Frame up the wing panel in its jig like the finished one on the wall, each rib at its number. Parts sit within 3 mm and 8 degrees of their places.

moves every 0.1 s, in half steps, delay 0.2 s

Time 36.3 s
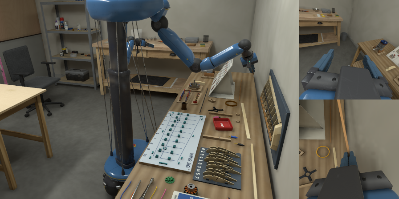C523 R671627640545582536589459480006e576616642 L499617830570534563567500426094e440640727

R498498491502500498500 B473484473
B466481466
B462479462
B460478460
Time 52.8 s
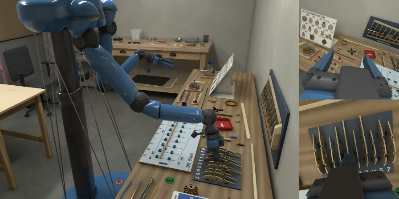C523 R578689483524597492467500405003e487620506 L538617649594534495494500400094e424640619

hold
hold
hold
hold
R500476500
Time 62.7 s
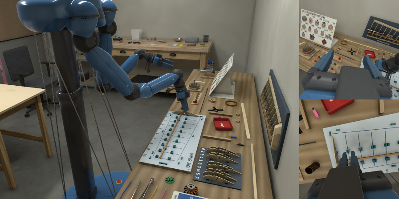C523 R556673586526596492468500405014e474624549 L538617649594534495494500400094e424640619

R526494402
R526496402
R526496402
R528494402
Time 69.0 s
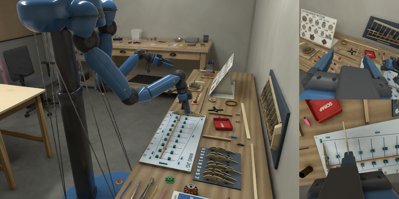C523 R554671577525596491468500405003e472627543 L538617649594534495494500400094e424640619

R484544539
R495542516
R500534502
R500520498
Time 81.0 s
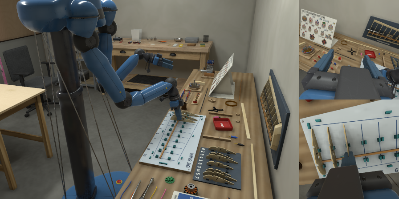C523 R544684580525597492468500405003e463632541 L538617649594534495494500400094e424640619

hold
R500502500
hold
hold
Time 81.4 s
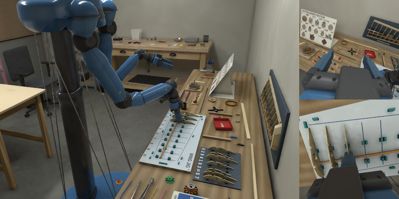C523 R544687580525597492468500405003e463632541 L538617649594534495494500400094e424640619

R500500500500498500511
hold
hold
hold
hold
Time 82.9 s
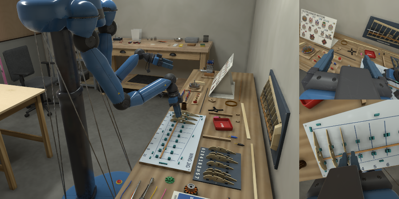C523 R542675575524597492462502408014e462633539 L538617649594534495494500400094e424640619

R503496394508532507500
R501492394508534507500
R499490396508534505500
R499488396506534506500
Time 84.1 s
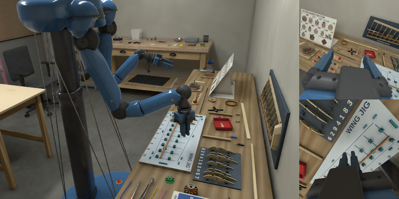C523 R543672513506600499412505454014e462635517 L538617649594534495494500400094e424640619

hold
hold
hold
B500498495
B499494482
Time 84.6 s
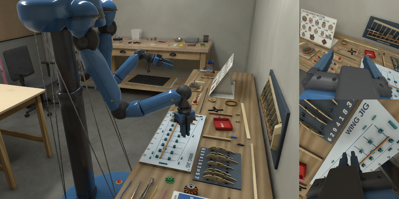C523 R543672513507600498412505453014e462635517 L538617649594534495494500400094e424640619

B497488464
B496483450
B496480442
B496480442
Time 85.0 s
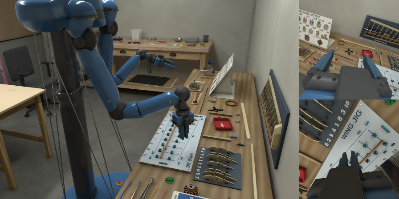C523 R539672504506600497409504458014e459635512 L541618641593534489489499401094e426640616

B496483449
B497488462
B499494480
B500498489
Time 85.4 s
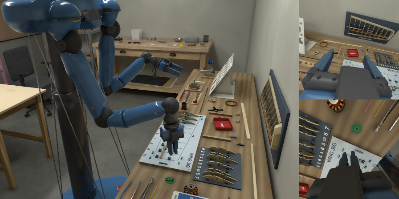C523 R520672471506600497403505476014e442635495 L548617604590534472470500404094e430640603

B501495481
B501488463
B501482449
B501479442
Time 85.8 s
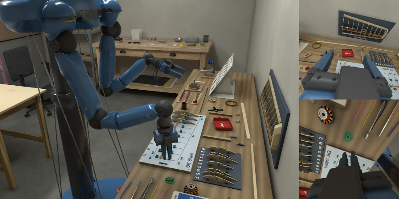C523 R516671466506600496402505481014e440635493 L550618598588534468466500406094e431640601

B501479442
B501482449
B501488464
B500495483
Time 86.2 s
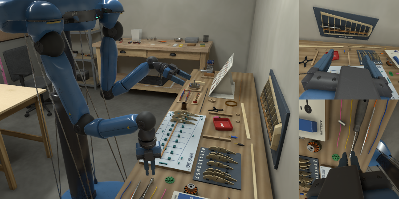C523 R495672440505600496400505497014e425635480 L551617564582534454451500413094e435640589

hold
hold
hold
hold
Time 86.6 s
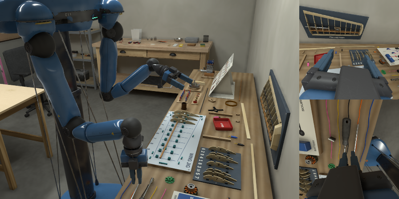C523 R486672432505600495400505504014e418635476 L550617552578534448445500417094e436640584

hold
hold
hold
hold
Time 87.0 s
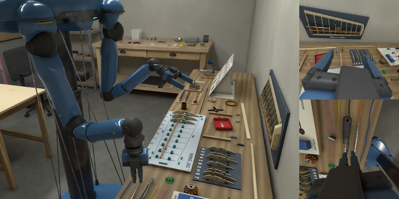C523 R486672432505600495400505504014e419635477 L550617552578534448445500417094e436640584

hold
R486502478501508502516
R468506452504518502500
R456514431507526503500
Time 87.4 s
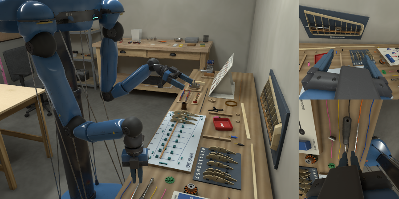C523 R486672432505600495400505504014e419635476 L550617553578534448445500417094e436640584

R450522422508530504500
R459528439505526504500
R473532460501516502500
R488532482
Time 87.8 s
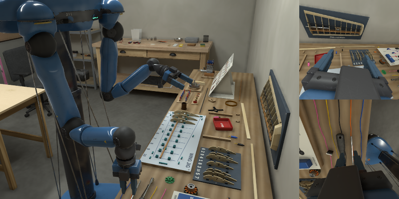C523 R477675418501600499403502522030e418634470 L550617552578534448445500417094e436640584

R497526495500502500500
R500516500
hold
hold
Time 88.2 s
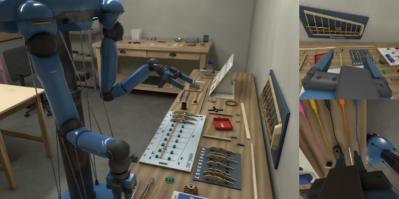C523 R474682413501600500405500530030e417634469 L550617553578534448445500417094e436640584

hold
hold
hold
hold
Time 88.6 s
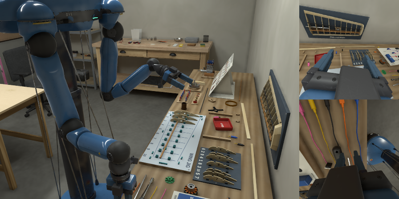C523 R474683413501600500405501530030e417634469 L550617552578534448445500417094e436640584

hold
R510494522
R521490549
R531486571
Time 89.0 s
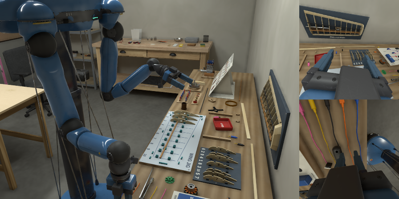C523 R474682413501600500405501530030e417634469 L550617552578534448445500417094e436640584

R539486587
R542488592499500498500
R544490594
R544492594
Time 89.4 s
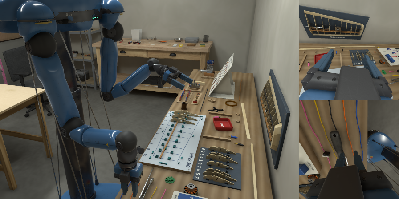C523 R480680428501600500405501530030e417635475 L550617552578534448445500417094e436640584

R542492592
R541488593
R541486593
R541490593
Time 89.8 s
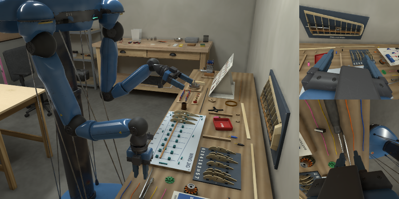C523 R490678448501600499405501530030e418636482 L550617552578534448445500417094e436640584

R536496586501500502500
R526512564
R516528538503500501500
R506532516
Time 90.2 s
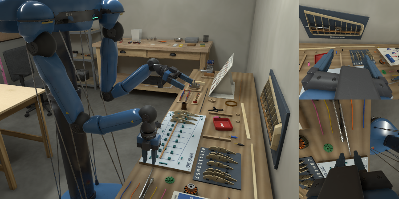C523 R499676471500600499405501530030e423635488 L550617553578534448445500417094e436640584

R501526504
R500514500500500500500
hold
R500500500
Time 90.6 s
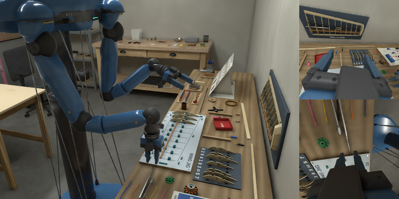C523 R501682474500600500405500530030e423635488 L550617552578534448445500417094e436640584

hold
hold
hold
hold
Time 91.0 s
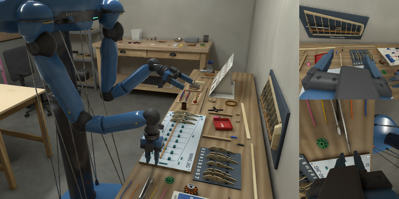C523 R501683474500600500405500530030e423635488 L550617552578534448445500417094e436640584

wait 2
R499516498500500500484
R499534498
R497542499
R497540499
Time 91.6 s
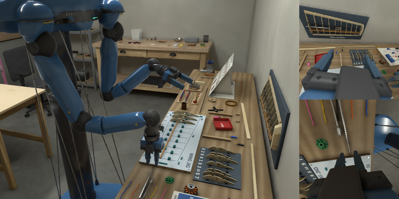C523 R501685474500600500405500530030e423635488 L550617552578534448445500417094e436640584

R500530500
R500520500
hold
R500502500
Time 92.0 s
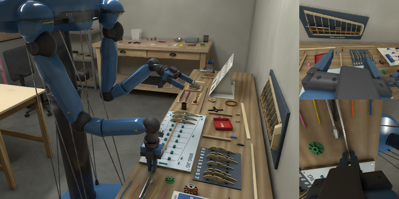C523 R500693474500600500405500530014e422636488 L550617552578534448445500417094e436640584

R500500500500500500486
hold
hold
hold
hold
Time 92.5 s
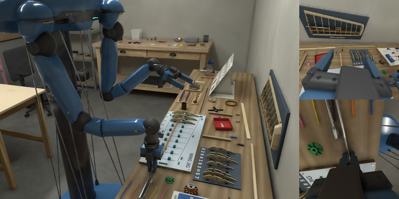C523 R500694474500600500405500530010e422636488 L550617552578534448445500417094e436640584

hold
R500480500
R500458500
R500444500500498500500
R500442500500496500500
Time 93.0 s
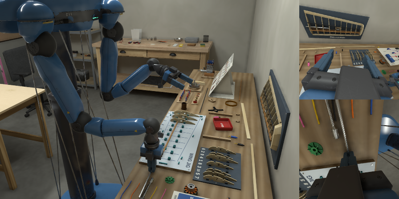C523 R500692474500600500405500530007e422636488 L550617552578534448445500417094e436640584

R499458503500484500500
R498476504500470500500
R497488507497456499500
R496492508497444499500
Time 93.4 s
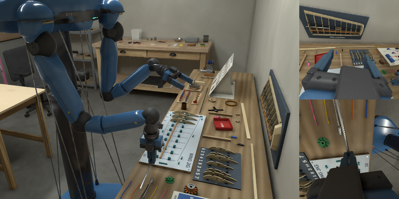C523 R500681474501600500403501524007e422635488 L550617552578534448445500417094e436640584

R496492508497438499500
R497490509497436499500
R497490509497436499500
R497488509497436499500
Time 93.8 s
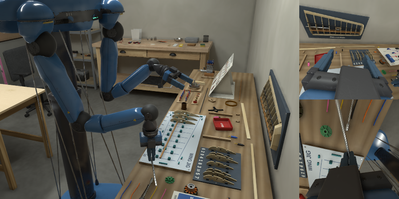C523 R500678476502600498401501484007e421636489 L550617552578534448445500417094e436640584

R496488508496436501500
R496488508496438501500
R497488509496438501500
R497490509496436501500
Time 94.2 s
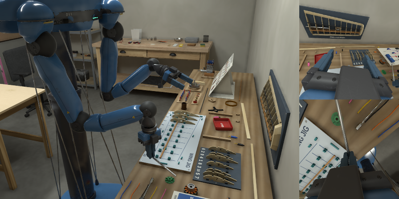C523 R499676478503600497421500439007e420636490 L550617552578534448445500417094e436640584

R496490508496436501500
R497490507494436502500
R497490507494438502500
R498490508496442501500
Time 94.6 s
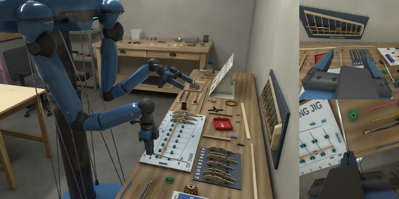C523 R498674480505600495459498409007e419637491 L550617552578534448445500417094e436640584

R497494507497456502500
R498496504497470502500
R499498503498484501500
hold
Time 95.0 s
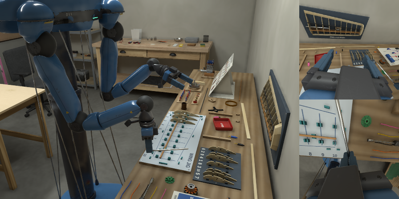C523 R497672481506600494500494400007e418637491 L550617552578534448445500417094e436640584

hold
hold
B501500503
B503500513
B505500528
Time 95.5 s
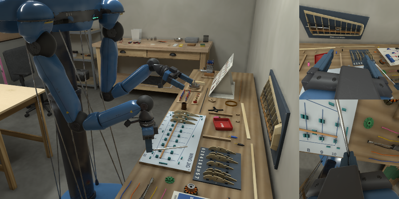C523 R497672481506600493507493401007e418637491 L550617553578534448445500417094e436640584

B508501542
B511501553
B512501562
B513501568
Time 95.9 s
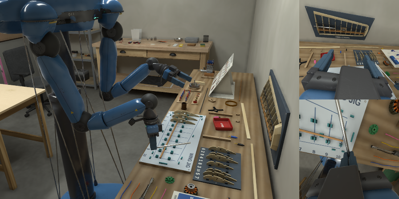C523 R504672488506600494515493401007e424637492 L551617563582534454452500413094e435640585

B514502571
B514502570
B512501567
B511501560
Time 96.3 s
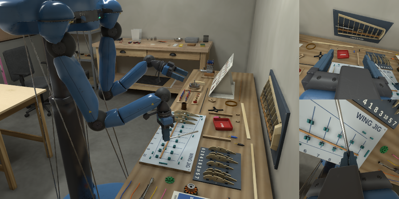C523 R520672507507600495535493407007e441637494 L551617590590534472470500404094e433640588

R498498500502500498500 B510501551
B508501540
B505500526
B502500512
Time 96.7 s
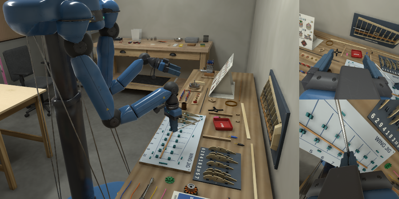C523 R531672527509600497552493415007e455637500 L545617615593534489489500401094e430640590

hold
hold
hold
hold
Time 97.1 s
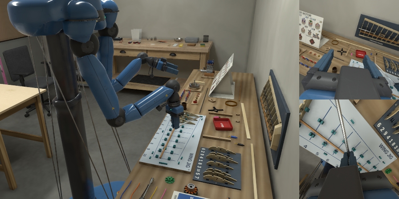C523 R533672533509600498556493417007e459637502 L543617621594534494494500400094e429640591

hold
R500504500498488500500
R496506500498472500500
R494510502496458498500
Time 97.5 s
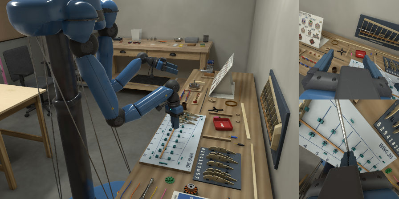C523 R533672533509600498556493417007e459637502 L543617621594534494494500400094e429640591

R494516502494450498500
R492516503494448498500
R494516502494448498500
R496518500494458500500
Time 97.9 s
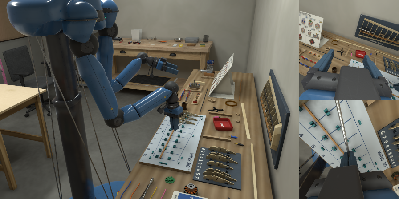C523 R532674533510599497578490438007e457638501 L543617621594534494494500400094e429640591

R496520500496472500500
R498530500498486500500
R500542500
R500540500
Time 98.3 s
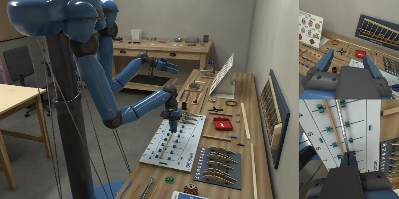C523 R531679534511599497594488467007e454638500 L543617621594534494494500400094e429640591

R500530500
R498514500
R498504500
R500500500500498500500
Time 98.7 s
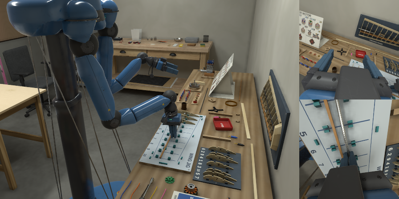C523 R531687534511599496594488467007e453639500 L543617621594534494494500400094e429640591

hold
hold
hold
hold
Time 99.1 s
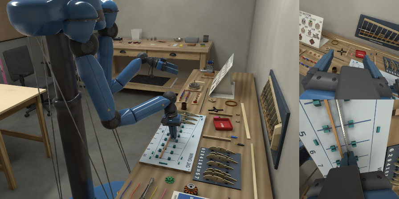C523 R531687534511599497594488468007e453639500 L543617621594534494494500400094e429640591

hold
R500498502502500498500
R500498506506500498500
R501500508506500498500
R503500510
R503498512
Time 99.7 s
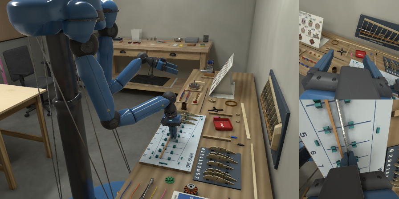C523 R531687534512599499594488468007e453639499 L543617621594534494494500400094e429640591

R505498512
R503500510
R503500510
R503500508
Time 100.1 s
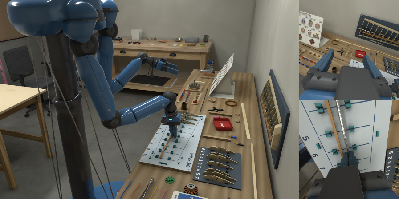C523 R532687537513599500594488468007e454639500 L543617621594534494494500400094e429640591

R500500500
hold
hold
hold
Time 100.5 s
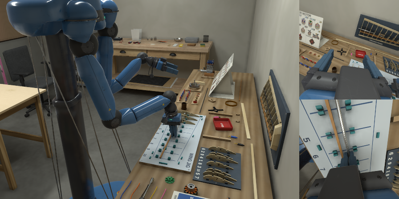C523 R532687537513599500594488468007e454638501 L543617620594534494494500400094e429640591

hold
hold
R500498498
R497498492
R495500486
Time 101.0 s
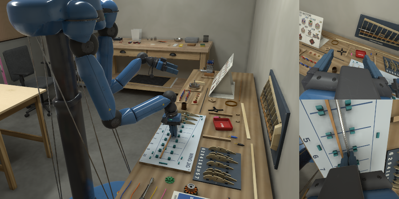C523 R532687538513599500594488468007e454638501 L543617621594534494494500400094e429640591

R493500482496500502500
R493500482494500502500
R497498488
hold
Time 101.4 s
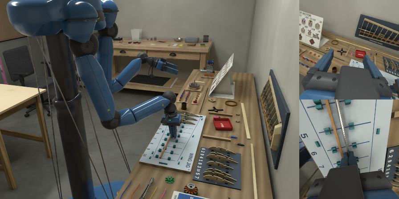C523 R531687534512599498594488468007e453639500 L543617621594534494494500400094e429640591

R500500500
hold
hold
hold
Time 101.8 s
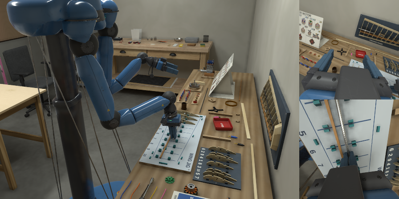C523 R531687533512599497594488468007e453639499 L543617621594534494494500400094e429640591

hold
R500500502
hold
hold
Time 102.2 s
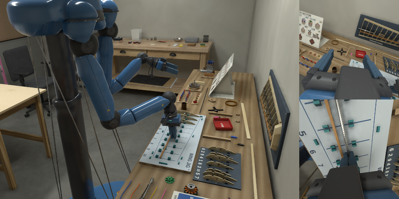C523 R531687534512599497594488468007e453639499 L543617621594534494494500400094e429640591

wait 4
R500500502
R502500506
R505498510498500500500
R505498512
R503500510
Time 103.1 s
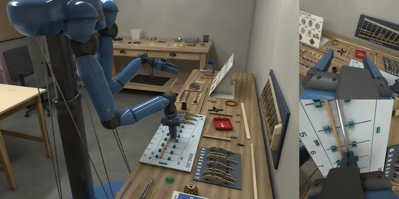C523 R531687534512599497594488468007e453639500 L543617621594534494494500400094e429640591

R503500510
R503498512
R505498512
R502500506
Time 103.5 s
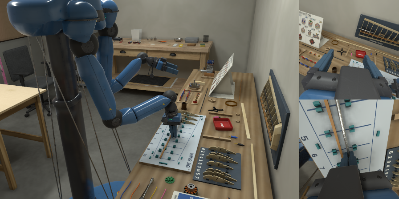C523 R532687537512599496594488468007e455638501 L543617621594534494494500400094e429640591

R500500502
hold
hold
hold
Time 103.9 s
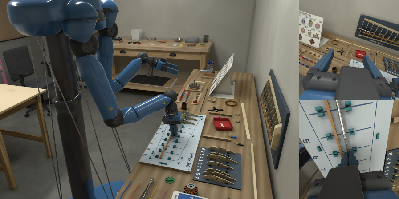C523 R532687538512599496594488468007e456638502 L543617621594534494494500400094e429640591

R505500518
R513500537
R517498547
R517498547
R515500539
